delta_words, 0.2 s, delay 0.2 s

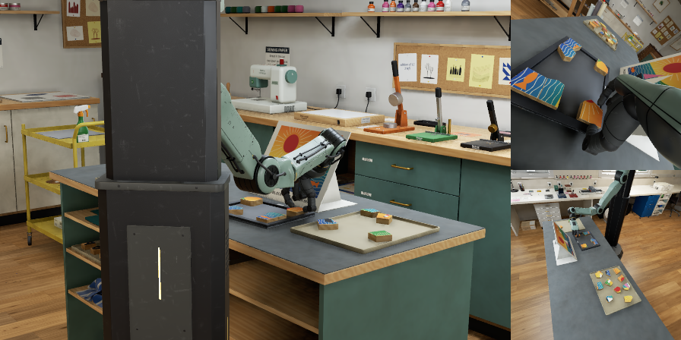R 138 578 2255, 2 100 3, -59 -1 81, 31, tips 22 22 130, 23 90 131, 8 53 76, -13 52 68. Base. Camera 599, 0 20 98, 100 0 0

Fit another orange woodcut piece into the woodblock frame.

R up 8 close 1t500501499i499501500m500499512r500497511 B500500500
